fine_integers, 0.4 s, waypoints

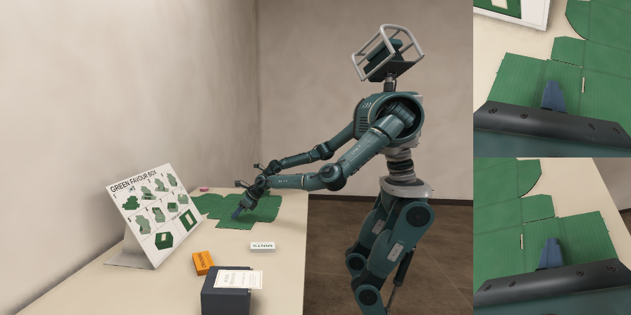R 677 -189 799, 67 0 -74, 1 -100 1, 0. L 680 184 799, 65 1 -76, 0 -100 -1, 0. Base. Camera 345 1390 1266, 25 -96 -16, -97 -25 -4
67714,-18897,79860,29239,202,11333,0,68010,18380,79863,-29378,29,-10941,0,0,0,0

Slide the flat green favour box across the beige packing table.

51172,-18745,79081,29438,172,10988,0,51638,18526,79279,-29459,21,-10728,0,-26,2,0
